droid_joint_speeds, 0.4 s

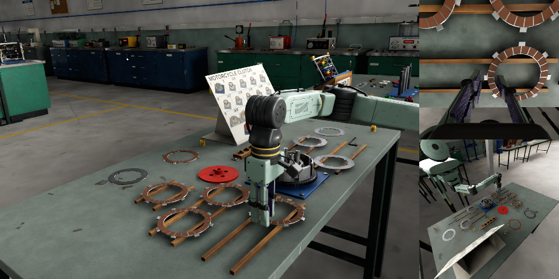R joints -1 98 -84 80 97 -97 92, 666 388 35, 0 0 -100, -17 -99 0, 33. Torso joints 609. Base. Camera 402 1093 468, 47 -82 -31, -87 -49 -4

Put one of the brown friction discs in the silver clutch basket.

[0.00, -0.01, -0.03, 0.01, -0.01, 0.03, 0.00, 0.89, -0.002, 0.000, 0.000, 0.000]
